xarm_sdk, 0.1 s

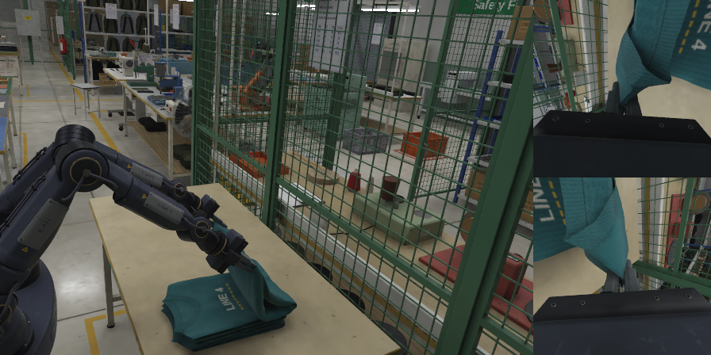R 687 -137 256, 75 2 -66, 66 2 75, 6. L 688 110 255, 75 2 -66, -66 -2 -75, 7. Base. Camera 273 -1042 904, 41 84 -35, 91 -41 8
right.set_servo_cartesian([687.1, -136.9, 255.5, 131.6, 0.0, 91.7])
right.set_gripper_position(48)
left.set_servo_cartesian([687.5, 110.2, 254.6, -131.7, 0.1, -88.2])
left.set_gripper_position(54)
base.move(0.0, 0.0, 0.0)

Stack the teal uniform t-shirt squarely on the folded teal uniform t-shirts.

right.set_servo_cartesian([674.8, -136.0, 243.6, 131.2, 0.3, 91.7])
right.set_gripper_position(41)
left.set_servo_cartesian([675.2, 111.1, 242.7, -131.0, 0.0, -88.2])
left.set_gripper_position(1)
base.move(0.1, -0.3, 0.0)
